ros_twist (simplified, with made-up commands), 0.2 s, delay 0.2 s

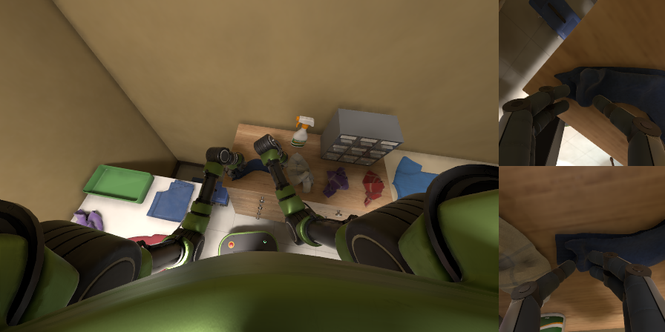R 495 -181 210, 13 -5 -99, 31 95 -1, 17, tips 0 -17 146, 12 17 147, -12 17 147. L 480 31 209, 0 0 -100, 42 -91 0, 30, tips 0 23 144, 12 -24 145, -12 -24 146. Base. Camera 97 -5 1015, 45 -4 -89, -8 -100 0

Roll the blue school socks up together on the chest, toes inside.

right_twist: {linear: {x: 0.000, y: 0.000, z: 0.000}, angular: {x: 0.00, y: 0.00, z: 0.00}}
right_gripper: {position: 0.007}
right_thumb: {thumb_x: 0.000, thumb_y: 0.010, thumb_z: -0.002}
right_index: {index_x: 0.000, index_y: -0.005, index_z: 0.000}
right_middle: {middle_x: 0.000, middle_y: -0.008, middle_z: -0.002}
left_twist: {linear: {x: 0.001, y: -0.006, z: 0.001}, angular: {x: 0.00, y: 0.00, z: 0.00}}
left_gripper: {position: 0.034}
left_thumb: {thumb_x: 0.000, thumb_y: 0.000, thumb_z: 0.000}
left_index: {index_x: 0.000, index_y: 0.000, index_z: 0.000}
left_middle: {middle_x: 0.000, middle_y: 0.000, middle_z: 0.000}
cmd_vel: {linear: {x: 0.000, y: 0.000}, angular: {z: 0.00}}
